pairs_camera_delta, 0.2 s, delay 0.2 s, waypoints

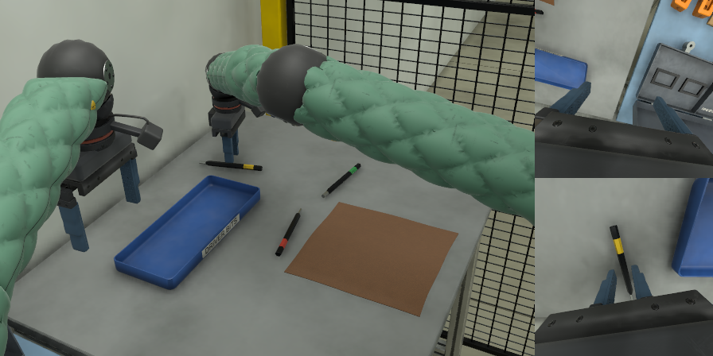R -86 -58 1477, 4 85 53, -26 52 -81, 28. L -222 54 852, 4 85 53, -41 50 -77, 110. Base. Camera 766, -4 -85 -53

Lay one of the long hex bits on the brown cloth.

R: position x=+1 y=+9 z=+5 rotation rx=-0.2 ry=-0.4 rz=-0.3 | L: position x=-1 y=+0 z=+1 rotation rx=+0.1 ry=+0.0 rz=+0.0 | base forward=+0 left=+1 turn_left=+0.0
